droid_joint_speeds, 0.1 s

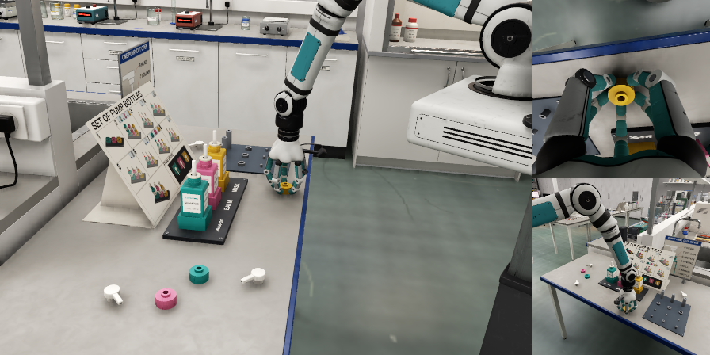R joints 2 66 91 0 23 -62, 596 -17 12, 0 0 -100, 49 87 0, 38, tips 0 -27 147, 26 -9 147, 16 22 148, -16 22 147, -25 -8 148. Torso joints 868. Base. Camera -166 1035 633, 56 -71 -42, -77 -63 4

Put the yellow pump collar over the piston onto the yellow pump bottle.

[0.00, 0.00, 0.00, 0.00, 0.00, 0.00, 0.87, 0.000, 0.065, -0.022, -0.077, 0.025, -0.039, -0.044, -0.070, -0.042, 0.048, -0.064, -0.039, 0.081, 0.022, -0.043, 0.000, 0.000, 0.000, 0.00]
